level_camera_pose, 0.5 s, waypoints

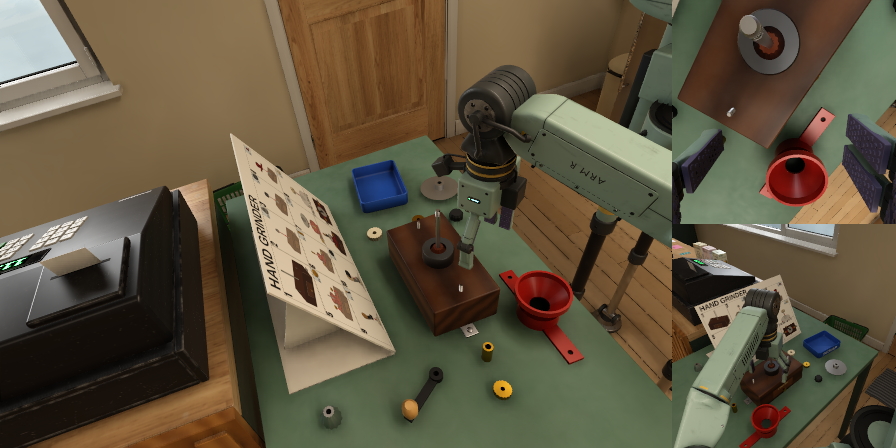R 147 523 464, 0 100 0, 65 0 76, 95. Base. Camera 672, -12 69 72, 98 17 0
R537631366500600500565500576095 B500500500

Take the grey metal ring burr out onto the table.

R521641375500600500596500530095
